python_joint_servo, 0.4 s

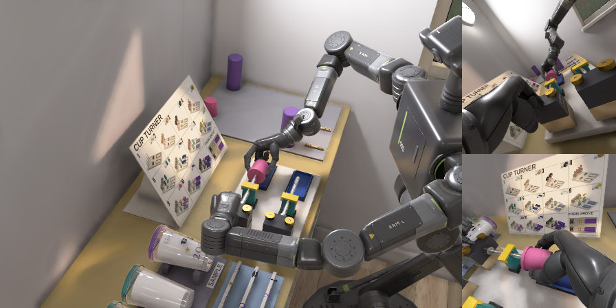R joints 76 68 -110 125 -8 -37 154, 444 -180 887, 30 71 -64, 92 -39 1, 43, tips 14 17 124, 24 75 126, 5 74 126, -10 43 56, -22 42 51. L joints 68 18 -64 42 133 -83 -91, 536 35 917, -16 -53 -83, 18 82 -55, 0, tips 21 -44 80, 17 -51 125, 6 -43 75, -10 -40 67, -22 -39 60. Torso joints 299. Base. Camera 669 1135 2029, -8 -77 -63, -100 6 6
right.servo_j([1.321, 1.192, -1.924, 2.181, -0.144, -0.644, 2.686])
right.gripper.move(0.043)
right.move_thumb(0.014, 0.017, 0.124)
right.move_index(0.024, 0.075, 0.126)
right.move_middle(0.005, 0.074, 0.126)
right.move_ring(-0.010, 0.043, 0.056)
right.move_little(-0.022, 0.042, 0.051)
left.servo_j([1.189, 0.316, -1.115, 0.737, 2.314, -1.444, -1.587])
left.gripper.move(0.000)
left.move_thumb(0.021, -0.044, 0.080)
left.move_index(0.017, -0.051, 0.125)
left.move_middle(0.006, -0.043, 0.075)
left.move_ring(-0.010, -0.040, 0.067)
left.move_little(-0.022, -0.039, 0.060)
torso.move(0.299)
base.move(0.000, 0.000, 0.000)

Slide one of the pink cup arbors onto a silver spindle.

right.servo_j([1.322, 1.187, -1.924, 2.181, -0.142, -0.647, 2.685])
right.gripper.move(0.048)
right.move_thumb(0.014, 0.014, 0.125)
right.move_index(0.024, 0.079, 0.126)
right.move_middle(0.004, 0.076, 0.126)
right.move_ring(-0.010, 0.042, 0.056)
right.move_little(-0.021, 0.041, 0.052)
left.servo_j([1.173, 0.304, -1.128, 0.720, 2.296, -1.436, -1.602])
left.move_index(0.017, -0.050, 0.124)
left.move_little(-0.023, -0.039, 0.061)
